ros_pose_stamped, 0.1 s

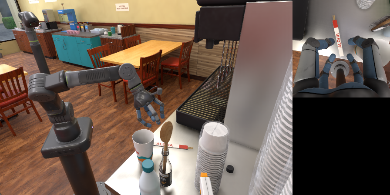R 526 -303 146, 40 -33 -86, -91 -27 -32, 53, tips 0 -35 147, 34 0 146, 0 35 147, -35 0 146. Camera 410 -949 633, 11 87 -49, 99 -16 -6
pose: {position: {x: 0.5263, y: -0.3035, z: 0.1465}, orientation: {x: 0.750, y: -0.604, z: 0.269, w: 0.006}}
gripper: {position: 0.0533}
thumb: {thumb_x: 0.0000, thumb_y: -0.0346, thumb_z: 0.1467}
index: {index_x: 0.0344, index_y: 0.0000, index_z: 0.1464}
middle: {middle_x: 0.0003, middle_y: 0.0346, middle_z: 0.1467}
ring: {ring_x: -0.0349, ring_y: -0.0001, ring_z: 0.1465}

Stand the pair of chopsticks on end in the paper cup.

pose: {position: {x: 0.5194, y: -0.2962, z: 0.0938}, orientation: {x: 0.798, y: -0.588, z: 0.135, w: 0.002}}
thumb: {thumb_x: 0.0000, thumb_y: -0.0348, thumb_z: 0.1468}
index: {index_x: 0.0348, index_y: 0.0000, index_z: 0.1465}
middle: {middle_x: 0.0003, middle_y: 0.0345, middle_z: 0.1463}
ring: {ring_x: -0.0353, ring_y: 0.0000, ring_z: 0.1465}
